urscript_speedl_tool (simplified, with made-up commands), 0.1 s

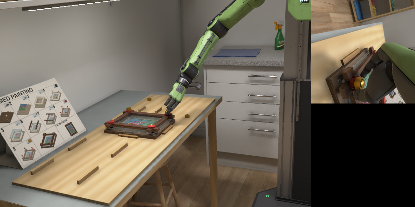R 18 570 1671, -60 79 8, -13 0 -99, 17, tips 14 25 124, 16 68 126, 7 44 72, -10 40 66. Base. Camera 648, -2 30 95, 100 7 0

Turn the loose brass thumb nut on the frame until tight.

speedl(in_tool([-0.008, 0.018, -0.019, -1.09, -1.00, -1.00]), a=5)
rq_move(210)
set_thumb([0.000, 0.000, 0.000])
set_index([-0.009, 0.002, 0.000])
set_middle([0.000, 0.000, 0.000])
set_ring([0.000, 0.000, 0.000])
set_base([0.000, 0.000, 0.00])
